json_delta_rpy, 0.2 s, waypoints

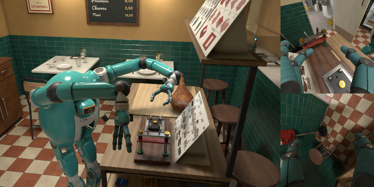R 677 -286 1189, 37 -43 -83, -76 38 -53, 126, tips 0 -75 146, 12 74 147, -12 74 147. L 525 225 1145, 1 -91 -40, -99 4 -13, 93, tips 0 43 145, 12 -92 137, -12 -42 147. Base. Camera 1157 -841 1767, -53 74 -42, 81 59 1

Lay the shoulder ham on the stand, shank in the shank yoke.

{"right": {"position": {"x": 0.0, "y": 0.3, "z": 0.2}, "thumb": {"thumb_x": 0.0, "thumb_y": 0.1, "thumb_z": 0.0}, "index": {"index_x": 0.0, "index_y": -0.1, "index_z": 0.0}, "middle": {"middle_x": 0.0, "middle_y": -0.1, "middle_z": 0.0}}, "left": {"position": {"x": 0.0, "y": 0.3, "z": 0.0}, "thumb": {"thumb_x": 0.0, "thumb_y": 0.3, "thumb_z": 0.0}, "index": {"index_x": 0.0, "index_y": -0.2, "index_z": -0.1}, "middle": {"middle_x": 0.0, "middle_y": -0.6, "middle_z": -0.2}}, "base": {"forward": -1.5, "left": 2.5, "turn_left": 0.4}}
